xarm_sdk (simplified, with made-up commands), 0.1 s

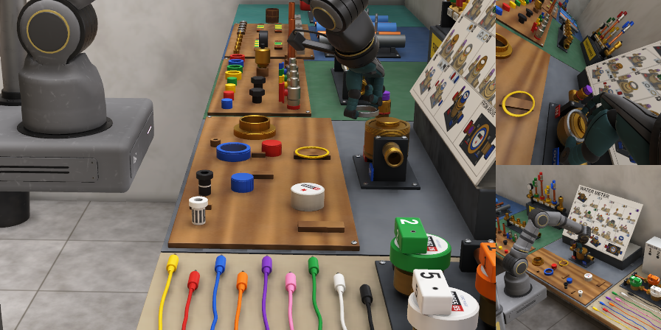R 533 -15 917, -1 0 -100, 60 80 -1, 27, tips 13 13 91, 13 67 91, 5 37 53. Base. Camera 389 -1261 1264, -3 95 -32, 100 3 0
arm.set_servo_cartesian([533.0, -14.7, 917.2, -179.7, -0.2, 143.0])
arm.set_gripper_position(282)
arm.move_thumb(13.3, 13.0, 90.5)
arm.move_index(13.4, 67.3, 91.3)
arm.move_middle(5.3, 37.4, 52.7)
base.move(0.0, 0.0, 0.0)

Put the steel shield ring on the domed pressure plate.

arm.set_servo_cartesian([572.6, -4.9, 910.7, -180.0, 0.2, 149.0])
arm.set_gripper_position(120)
arm.move_thumb(13.0, 17.1, 89.9)
arm.move_index(13.1, 62.2, 89.8)
arm.move_middle(5.3, 37.5, 52.6)
